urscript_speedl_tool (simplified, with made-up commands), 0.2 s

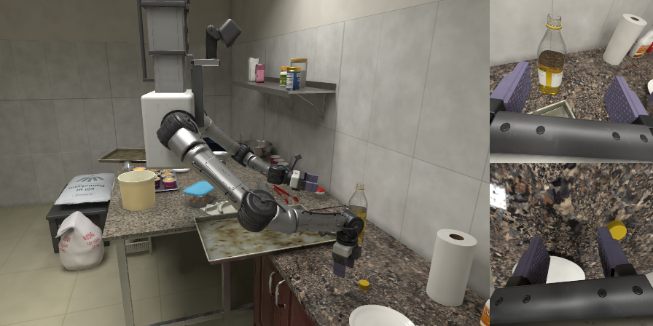R 347 670 965, 0 100 0, 66 0 75, 62. L 308 493 1326, 97 14 -21, -22 0 -98, 94. Base. Camera 1569, 0 29 96, 100 -1 0

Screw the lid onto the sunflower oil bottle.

right: speedl(in_tool([0.000, 0.000, 0.000, 0.00, 0.00, 0.00]), a=5)
right: rq_move(87)
left: speedl(in_tool([0.000, 0.000, 0.000, 0.00, 0.00, 0.00]), a=5)
left: rq_move(0)
set_base([0.252, 0.052, -0.05])
